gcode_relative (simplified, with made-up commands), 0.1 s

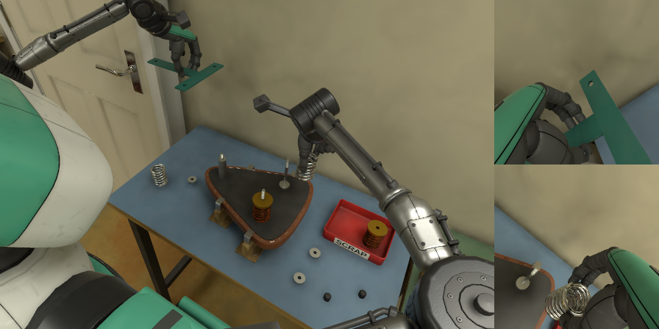R 561 -164 1034, -1 0 -100, 100 7 -1, 36, tips 15 20 124, 24 71 125, 6 71 125, -10 43 56, -22 42 51. L 622 228 1117, 0 0 -100, -100 0 0, 24, tips 15 -28 124, 24 -67 125, 6 -67 125, -10 -43 56, -22 -42 51. Base. Camera 37 -315 1514, 63 37 -69, 53 -85 2

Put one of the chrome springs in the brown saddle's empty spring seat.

T1 G91 G1 X7.5 Y15.1 Z5.4 A0.3 B0.0 C1.0 S20.9
T2 G91 G1 X0.0 Y0.0 Z0.0 A0.0 B0.0 C0.0 S9.8
